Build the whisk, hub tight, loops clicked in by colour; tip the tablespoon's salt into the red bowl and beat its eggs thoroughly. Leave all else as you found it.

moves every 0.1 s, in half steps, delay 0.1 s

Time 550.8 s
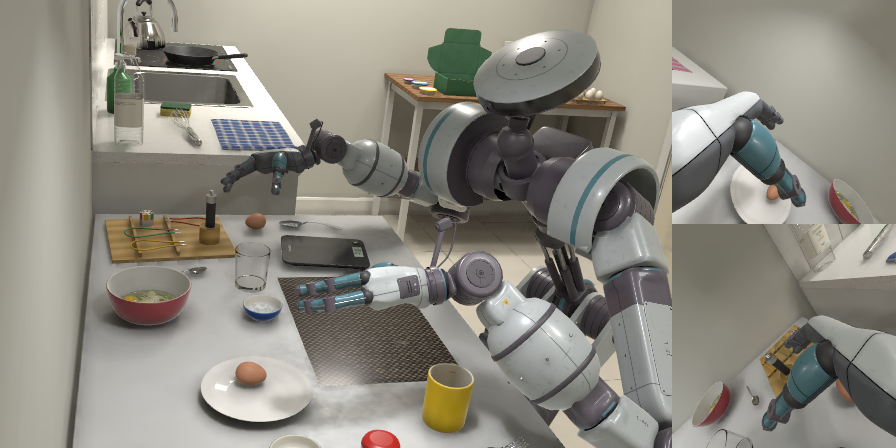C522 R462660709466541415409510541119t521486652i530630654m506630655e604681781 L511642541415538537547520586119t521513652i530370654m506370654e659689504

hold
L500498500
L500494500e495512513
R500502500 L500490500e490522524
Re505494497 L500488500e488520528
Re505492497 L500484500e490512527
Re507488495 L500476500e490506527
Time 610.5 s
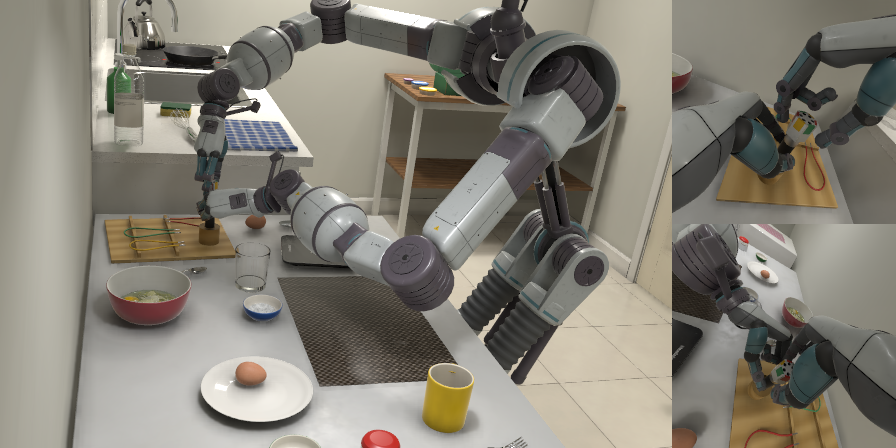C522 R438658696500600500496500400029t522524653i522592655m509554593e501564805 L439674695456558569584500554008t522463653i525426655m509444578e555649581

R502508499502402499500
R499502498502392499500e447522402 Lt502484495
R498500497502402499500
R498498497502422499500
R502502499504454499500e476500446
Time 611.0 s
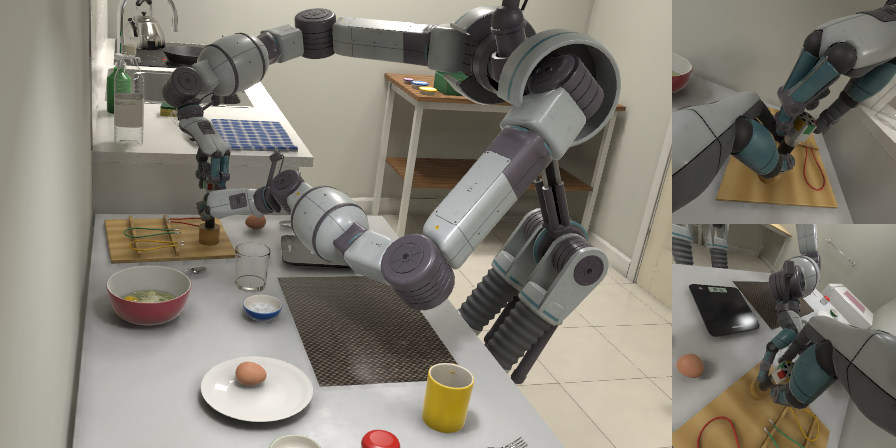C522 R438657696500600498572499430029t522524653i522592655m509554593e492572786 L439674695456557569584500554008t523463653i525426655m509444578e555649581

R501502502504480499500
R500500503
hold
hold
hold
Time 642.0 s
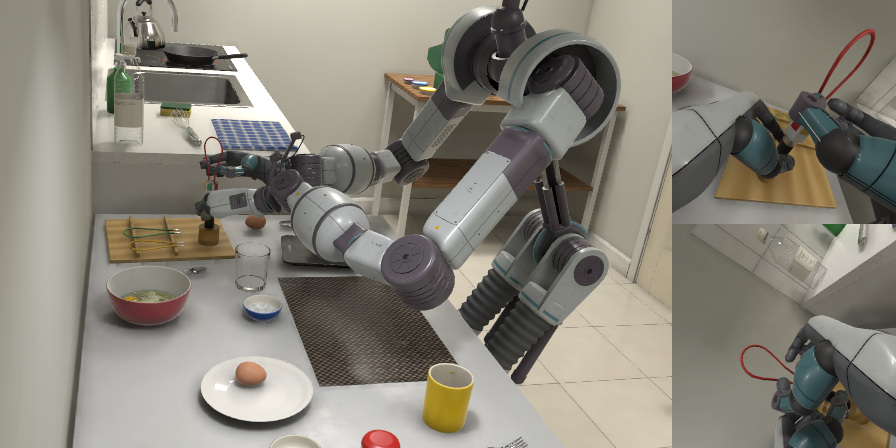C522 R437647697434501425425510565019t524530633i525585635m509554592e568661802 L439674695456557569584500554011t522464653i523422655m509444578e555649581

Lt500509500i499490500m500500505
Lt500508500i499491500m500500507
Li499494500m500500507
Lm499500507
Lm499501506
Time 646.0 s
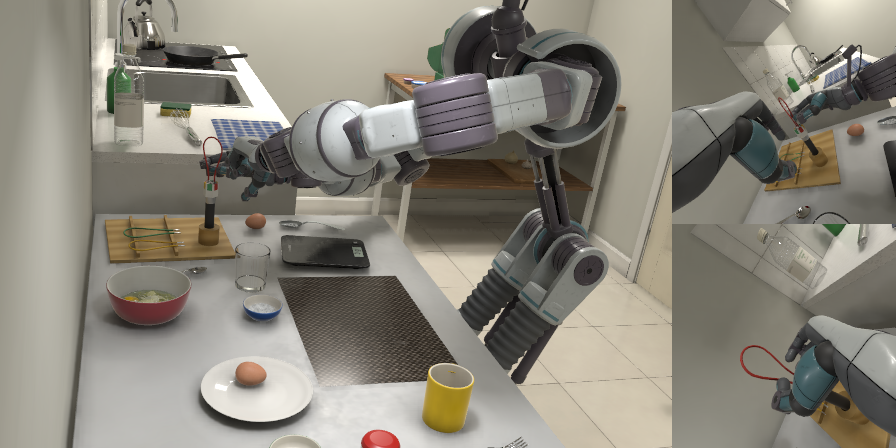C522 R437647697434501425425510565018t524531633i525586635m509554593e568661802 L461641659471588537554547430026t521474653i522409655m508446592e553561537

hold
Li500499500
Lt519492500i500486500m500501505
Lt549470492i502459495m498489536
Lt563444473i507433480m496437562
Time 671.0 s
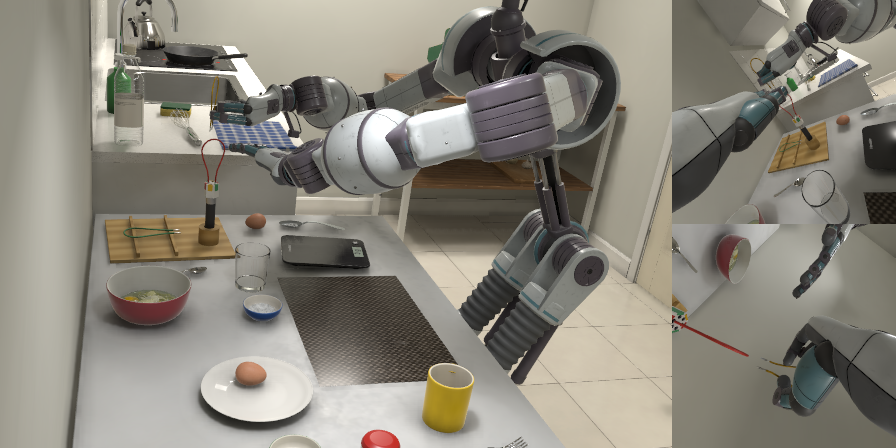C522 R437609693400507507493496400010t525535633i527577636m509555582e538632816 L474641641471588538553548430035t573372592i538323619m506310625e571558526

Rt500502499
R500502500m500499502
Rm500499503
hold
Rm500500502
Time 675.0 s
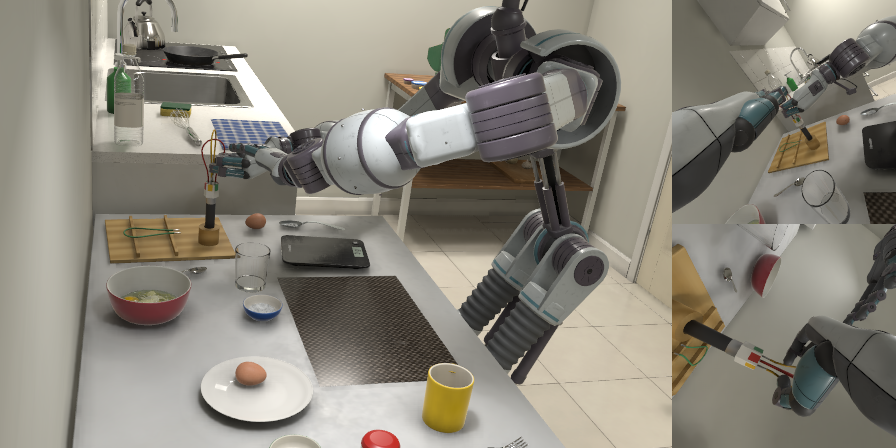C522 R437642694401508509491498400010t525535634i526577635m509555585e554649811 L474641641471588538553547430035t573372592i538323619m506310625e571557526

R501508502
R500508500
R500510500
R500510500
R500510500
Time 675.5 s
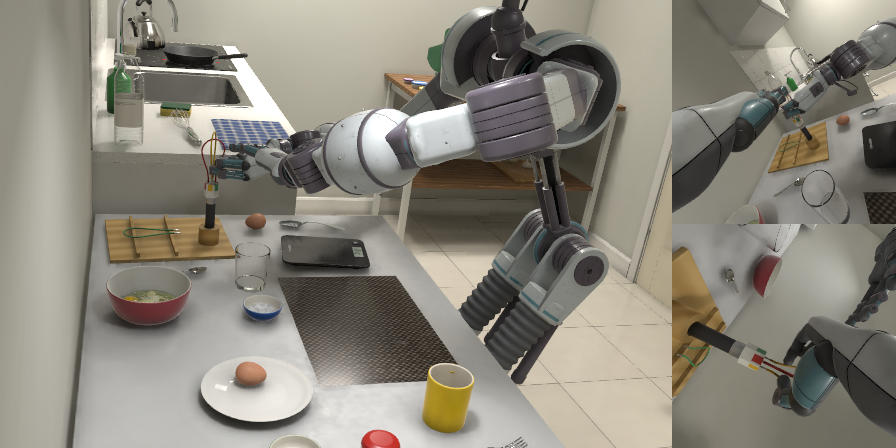C522 R437643695401508509491497400010t525535634i526577635m509555585e555650810 L474641641471588538553547430035t573372592i538323619m506310625e571557526

R500506500
R500506500
R500506500
hold
hold
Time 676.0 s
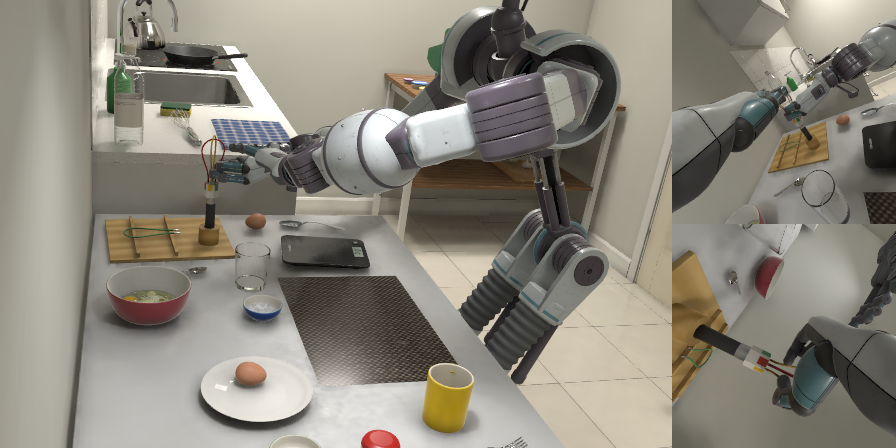C522 R437645694401508509491497400010t525535634i526577635m509555585e556651810 L474641641471588538553547430035t573372592i538323619m506310625e571557526

Rt500501500i500499500 L488500518
Rt501500500i500500501 L476500539500502500500
Rt500499500i500501500 L463502566500504500500
L453500583500504500500
Rt500498500i500502499 L449500590500504500500
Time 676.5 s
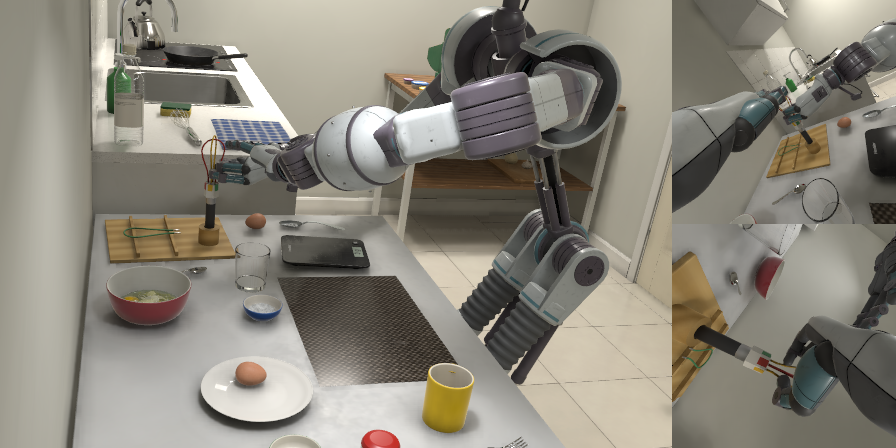C522 R437646694401508509491498400010t525535634i526577636m509555585e556651810 L470641648472588538552547429035t573372592i538323619m506310625e564559530

R500498500500498500500t500498500 L449498590
Rt500495500i499505500 L451498589501504502500
Rt500494500i499508500m500500504 L449498590501504502500
R509502499t499497500m500500506 L449500590500504503500
R519502499m500500506 L449500590500504503500
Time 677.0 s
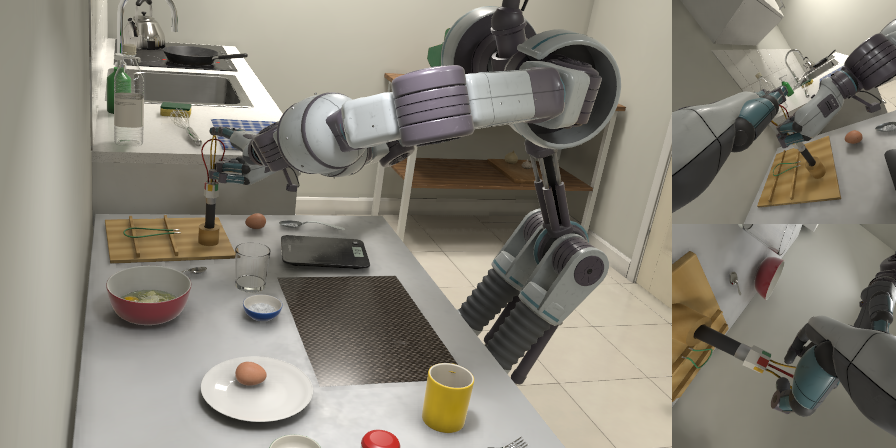C522 R437645694401508508492498400018t525530634i526583635m509554586e556651810 L457641671474588539550547427035t573372592i538323619m506310625e542561546

R529502499m500500504 L451500589500504500500
R534502500t500501500 L451500587
R539502499 L456502576501502502500
R536504499m500500501 L462508564
R530502498 L468514552
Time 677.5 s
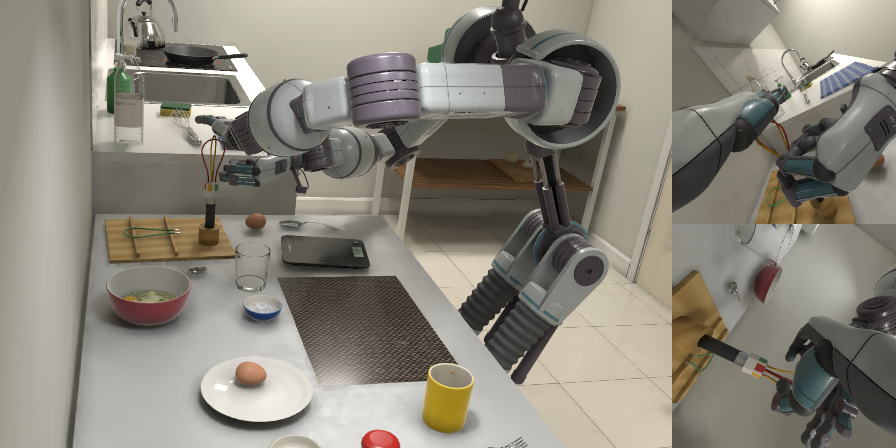C522 R445646694401508508492498400021t524529634i525587635m509554592e561652811 L444642693475588539547547425035t573372592i538323619m506310625e525561565

R525502497 L473516544
R514502500 L477520533
L484520526
R500500500 L492522513
L497518502
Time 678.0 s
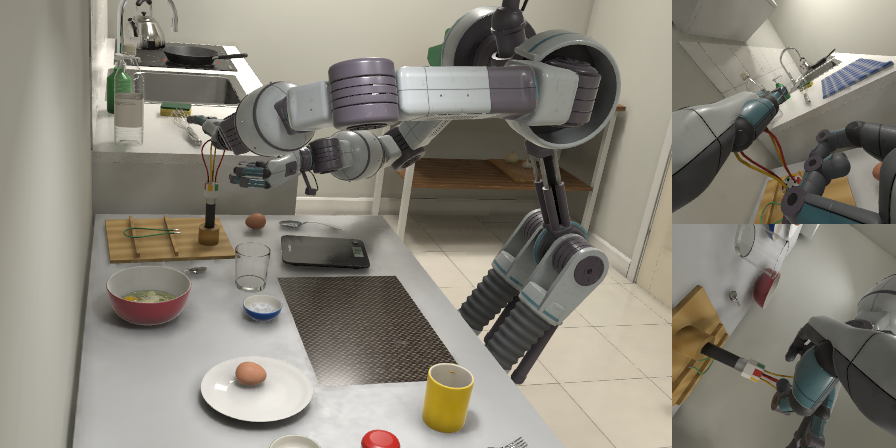C522 R450647694401508508492498400020t524529634i525587635m509554593e565653812 L437646704475588540547547425035t573372592i538323619m506310625e519566576

L500516497
L502518499
L500522500
L500526500
L499528498
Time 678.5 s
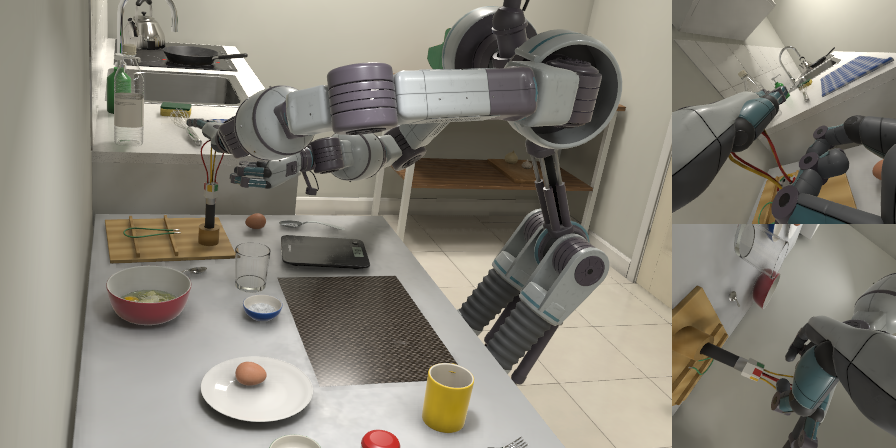C522 R450646694401508508492498400020t524529634i525587635m509554593e565653812 L437648705474588539547547425035t573372592i538323619m506310625e518568577

L499532498
L499536498
L497540500
L497544500
hold
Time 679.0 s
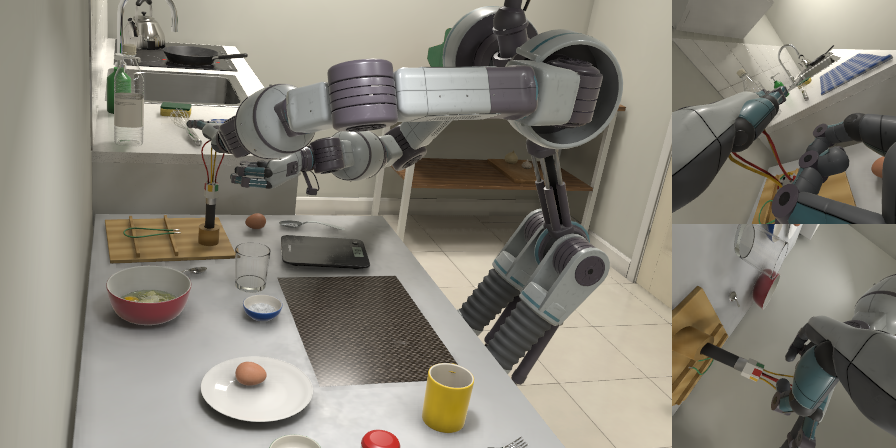C522 R451646694401508508492498400020t524529634i525587635m509554593e565653812 L437649704474589538547546424035t573372592i538323619m506310625e518567577

L498544501
hold
hold
hold
hold
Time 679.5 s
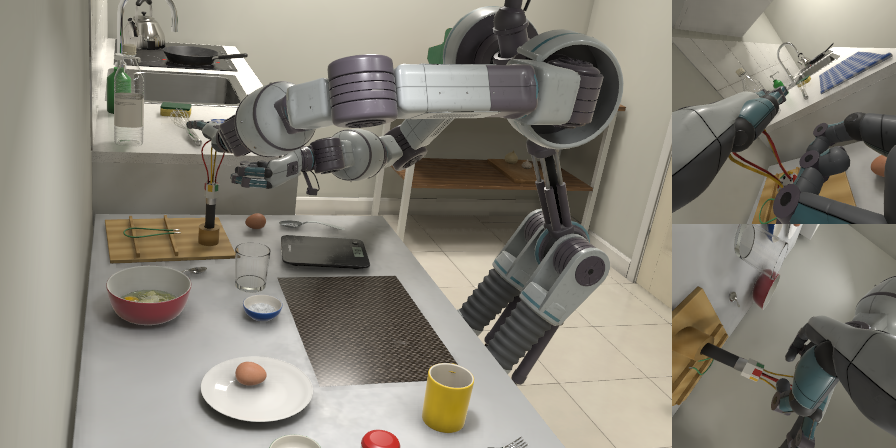C522 R451646694401508508492498400020t524529634i525587635m509554593e565653812 L437649704474590536547544424035t573372592i538323619m506310625e517565578

R490502500
R487504499
R487504499
R490504500
hold
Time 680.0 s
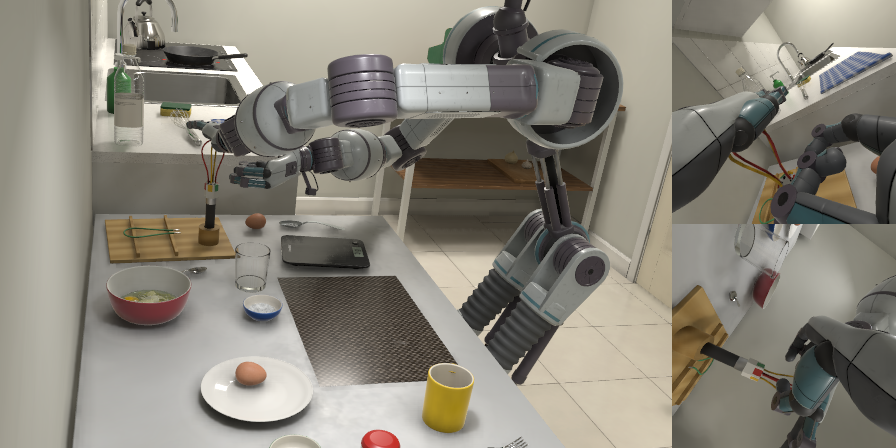C522 R450646694401508508492498400020t524529634i525587635m509554593e564653812 L437649704474590536547544424035t573372592i538323619m506310625e517565578

hold
Rt500498500i500502500 L497536502
Rt500495500i499505500 L498526501
L498508501
L500488497
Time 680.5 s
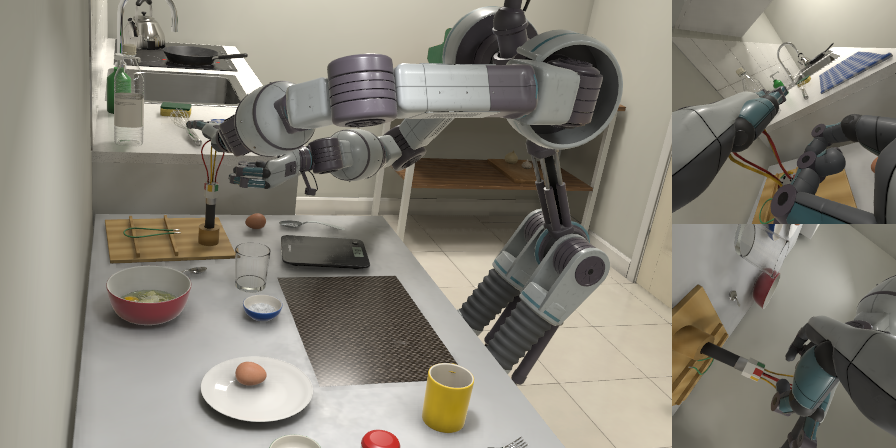C522 R450647694401508508492498400023t524528634i525589635m509554593e564653812 L437649704474590536547544424035t573372592i538323619m506310625e517565578

Ri500501500 L511472485
L523458467
R506496505 L534462441
R512492513501496502500 L543472423
R517488527503492505500 L548486409502498499500
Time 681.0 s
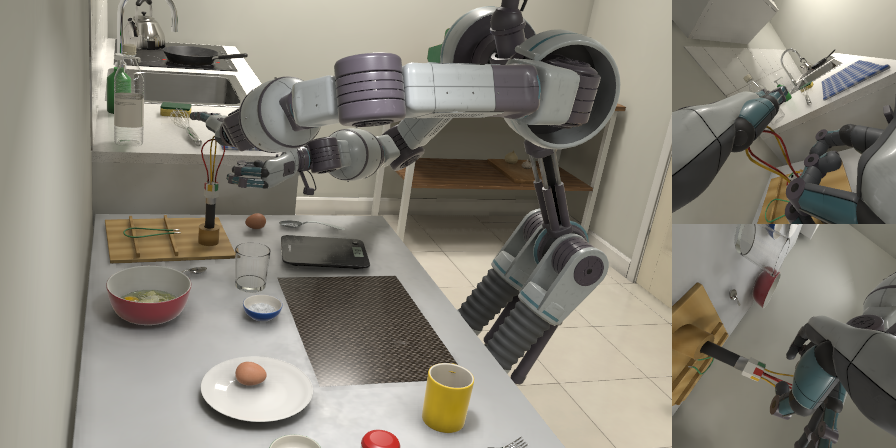C522 R449646695401508508492498400028t524525634i525592635m509554593e564653812 L441641698474588539547547425035t573372592i538323619m506310625e523562569

R520482538503490508500 L551494402500496500500
R519476548501486509500 L551500400499494498500
R516470550501482509500 L552500397
R504466554502478506500 L552500397499496498500
R489464557502472503500 L552500397499496498500
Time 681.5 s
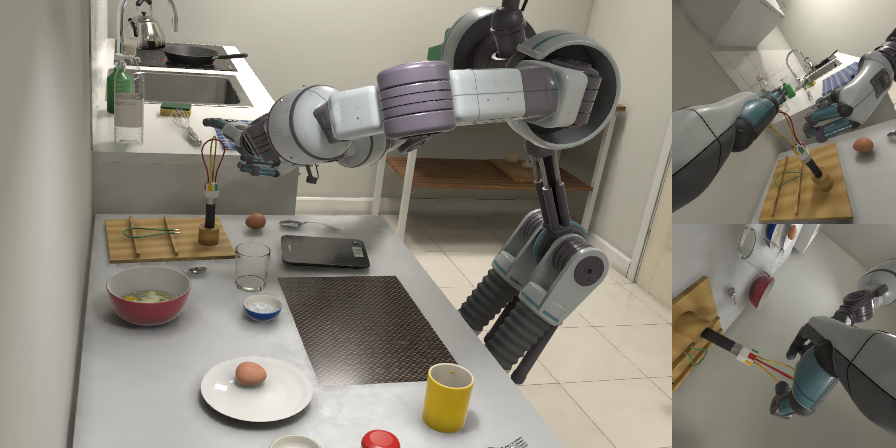C522 R453640704400502497503499400028t524525634i525592635m509554593e570641826 L454639673472588539549548427035t573372592i538323619m506310625e541559547

R474462560501466502500 L550502398500494497500
R465460562500462500500 L545500404
R461458560500462500500 L537502424499498498500
R460458558500464500500 L524500451499498498500
R456470549503468493500e461428518 L511504477
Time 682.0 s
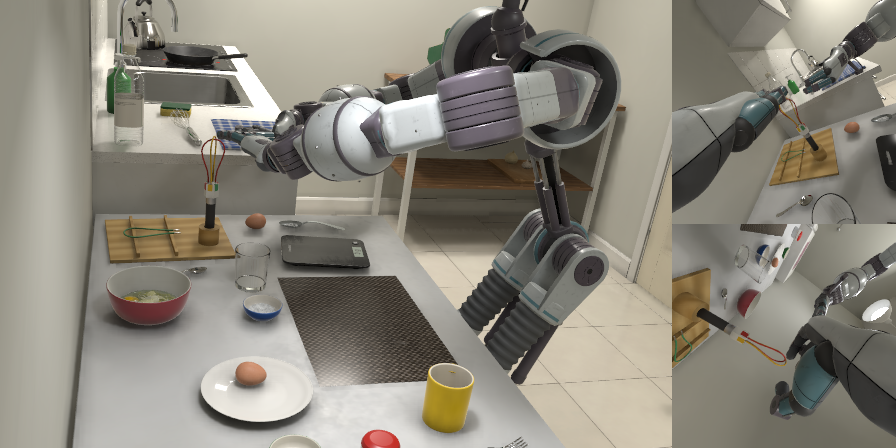C522 R448629717405500467533500405028t524525634i525592635m509554593e568616842 L466638649470588538552548430035t573372592i538323619m506310625e562556532

R449482539508474487500e451440508 L503504493
R446496524512484482500e446456497
R448508510514490478500e445474488
R450512502514492475500e442486480
R446516500517494473500e435498471
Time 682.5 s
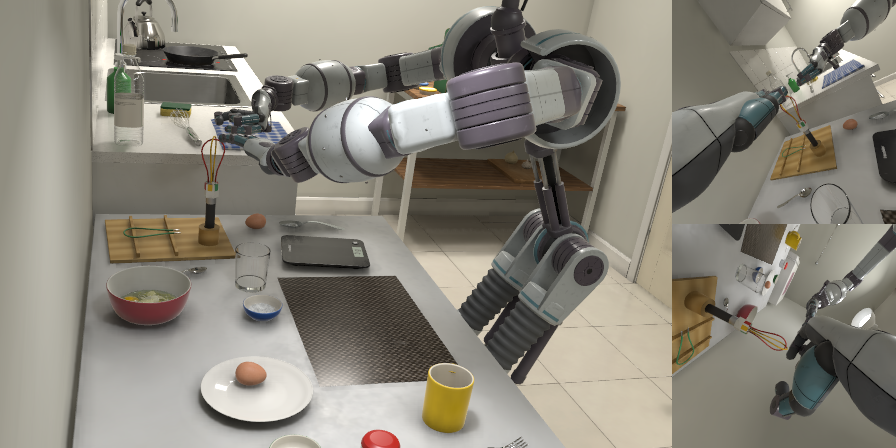C522 R436626724415514449551501414028t524525634i525592635m509554593e556602843 L468638646471588538553548430035t573372592i538323619m506310625e564555530

R438518500520494469500e432510463
R436520499523494467500e423512454 L500502500
R433522499523494467500
R434520498523496467500
R437522494521496468500
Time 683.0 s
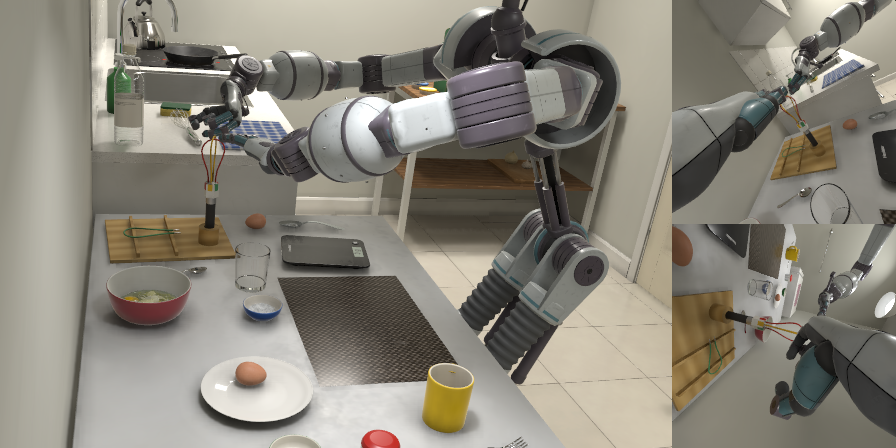C522 R421632724426543449558501418028t524525634i525592635m509554593e538604833 L468638646471588537553547430035t573372592i538323619m506310625e564555530

R445524488520498466500
R455530478520502466500
R466536470521506468500
R476540463521510468500
R481544460520512469500
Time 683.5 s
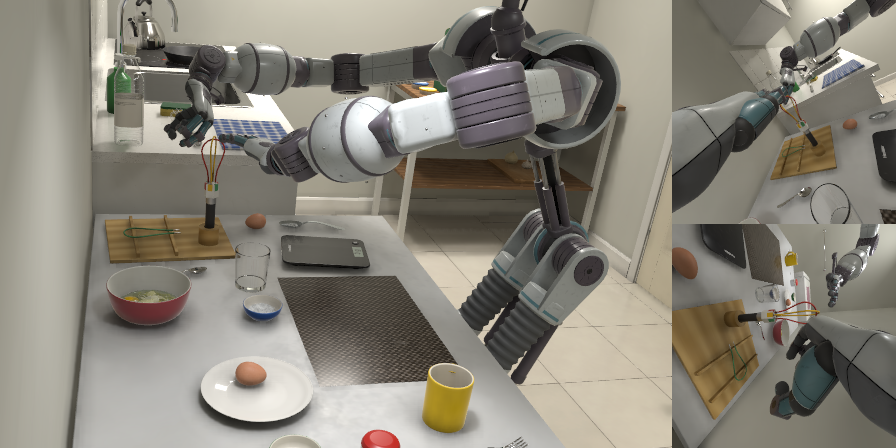C522 R409640720444571458559499419028t524525634i525592635m509554593e518603816 L468638646471588537553547430035t573372592i538323619m506310625e564555530

R483544458520512469500
R483546456520512469500
R481544457518512467500
R481546457518512467500
R481546457520512469500
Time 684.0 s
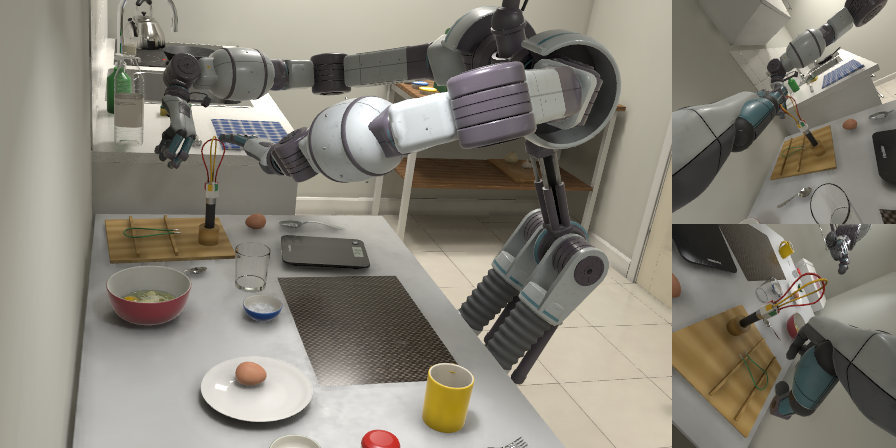C522 R405653709464590477550497413028t524525634i525592635m509554593e504601798 L468638646471588537553547430035t573372592i538323619m506310625e564555530

R483546456520510469500
R485548459518510470500
R489552464514510475500
R495556469513510481500
R501560474510510486500
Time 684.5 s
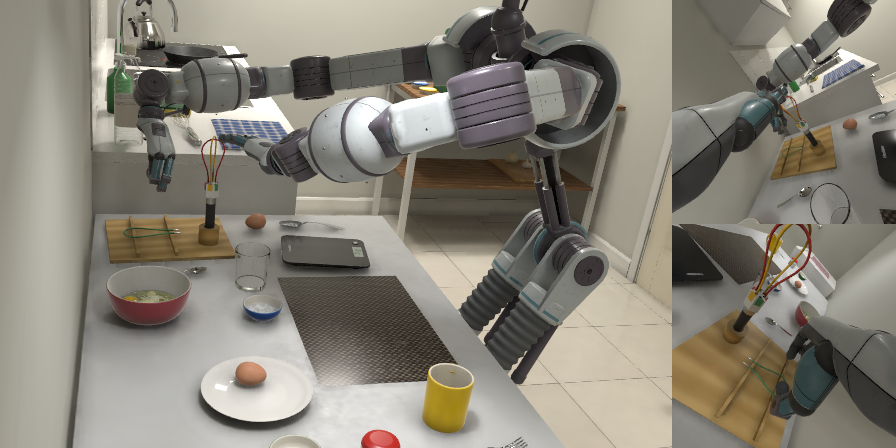C522 R402666699489599494541499409028t524525634i525592635m509554593e492601774 L468638646471588537553547430035t573372592i538323619m506310625e564555530

R508560477506508491500
R512560482504508492500
R510550486504506495500
R506536491502504496500
R504524495
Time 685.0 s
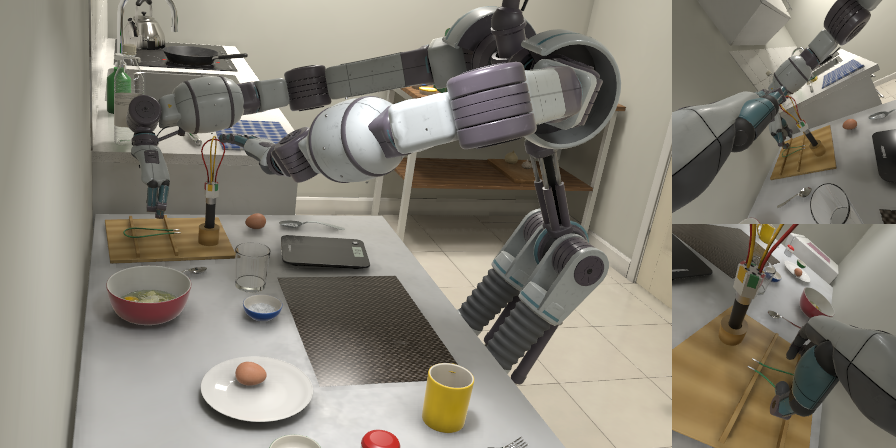C522 R404681694499600500534500406028t524525634i525592635m509554593e491606763 L468638646471588537553547430035t573372592i538323619m506310625e564555530

R502510496
hold
hold
hold
hold
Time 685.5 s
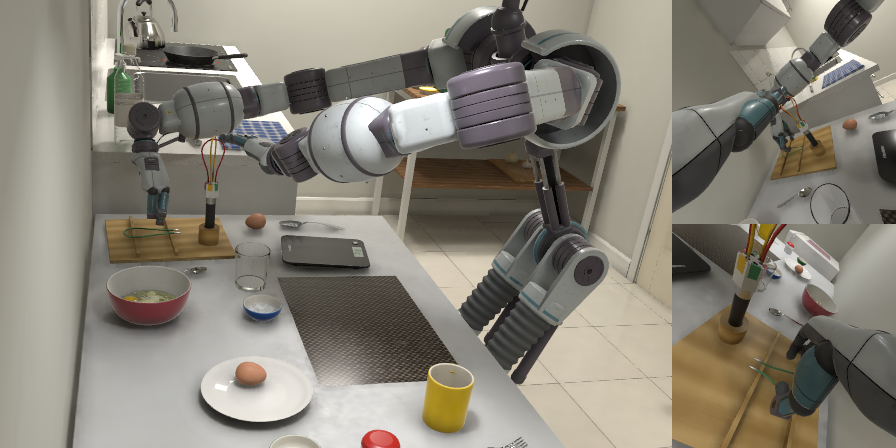C522 R405684693500600500533500406028t524525634i525592635m509554593e491607761 L468638646471588538553547430035t573372592i538323619m506310625e564555530

hold
R503500500
R507498500
hold
hold
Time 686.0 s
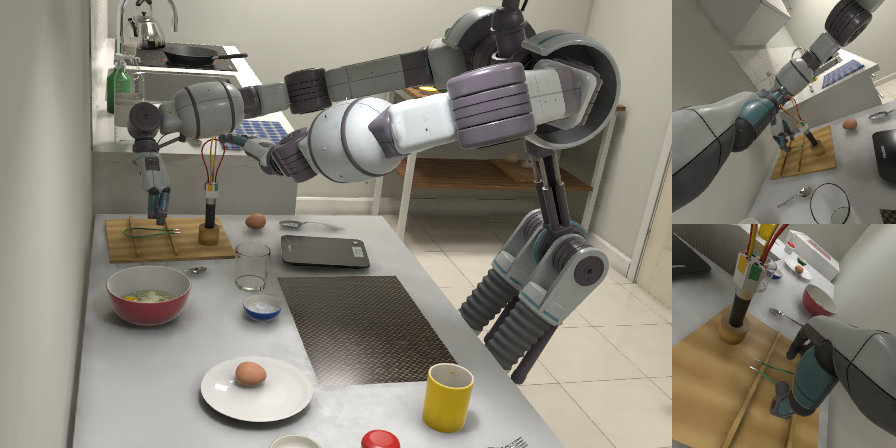C522 R405683693499600500533500406028t524525634i525592635m509554593e491607762 L468638646471588538553547430035t573372592i538323619m506310625e564555530

hold
R500506500
R500512500500502500500
R499520498
R499526498500502500500
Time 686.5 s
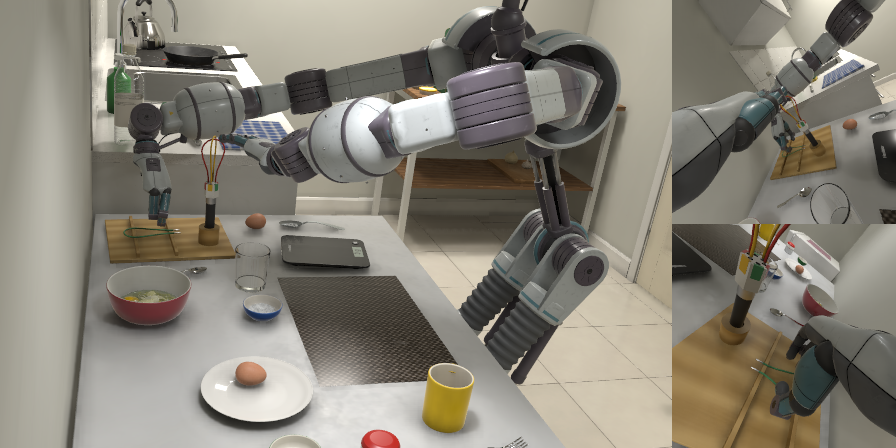C522 R406684693499600500533500406028t524525634i525592635m509554593e491608762 L468638646471588538553547430035t573372592i538323619m506310625e564555530

R499530498500502500500
R500528500500502500500
R500522500
R500516500
R500510500
